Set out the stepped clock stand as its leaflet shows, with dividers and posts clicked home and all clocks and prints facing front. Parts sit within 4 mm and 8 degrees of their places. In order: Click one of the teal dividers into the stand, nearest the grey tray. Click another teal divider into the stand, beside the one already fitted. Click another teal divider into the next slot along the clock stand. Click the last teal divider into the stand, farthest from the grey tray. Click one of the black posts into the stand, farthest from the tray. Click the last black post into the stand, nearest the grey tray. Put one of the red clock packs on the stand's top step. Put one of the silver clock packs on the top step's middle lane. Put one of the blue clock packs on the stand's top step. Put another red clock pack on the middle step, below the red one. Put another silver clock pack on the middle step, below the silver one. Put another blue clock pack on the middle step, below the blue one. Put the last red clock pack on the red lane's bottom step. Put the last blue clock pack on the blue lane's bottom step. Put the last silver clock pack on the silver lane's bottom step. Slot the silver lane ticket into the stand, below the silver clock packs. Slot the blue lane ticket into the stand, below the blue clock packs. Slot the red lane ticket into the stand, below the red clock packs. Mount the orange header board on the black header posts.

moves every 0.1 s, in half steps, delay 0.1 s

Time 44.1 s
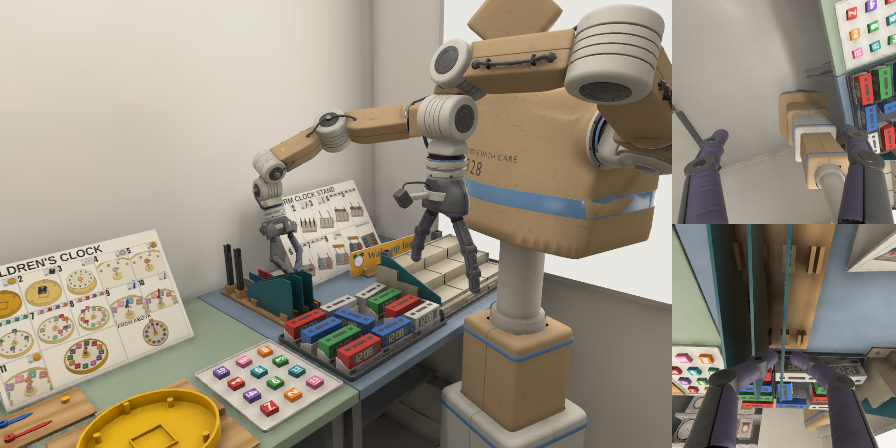C517 R463630574525594475572500569014t500485646i500515647e497537594 L540577435500600500456500590126t500575646i500426647e583499404

R504506501
hold
R506496498
R506496498
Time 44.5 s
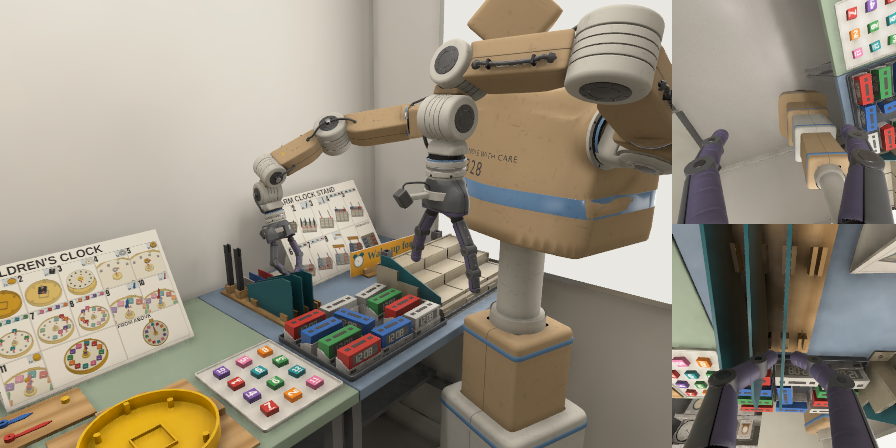C517 R463633574525594475572500569014t500485646i500515647e497539593 L540577435500600500456500590126t500575646i500426647e583499404

Rt500505500i500495500
hold
Ri500495500
Rt500505500i500495500
Ri500495500
